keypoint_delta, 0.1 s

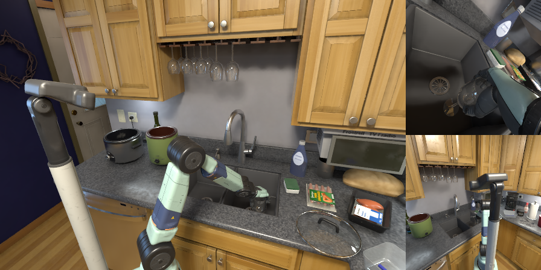R 260 778 870, 13 99 10, 79 -16 59, 61, tips 15 9 125, 21 84 125, 4 87 125, -12 83 121, -28 83 110. Camera 1659, -2 40 92, 100 4 0

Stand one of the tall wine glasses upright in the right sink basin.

R500502500505500503497501497t500499500i500501500m500501500r500501500l500501500
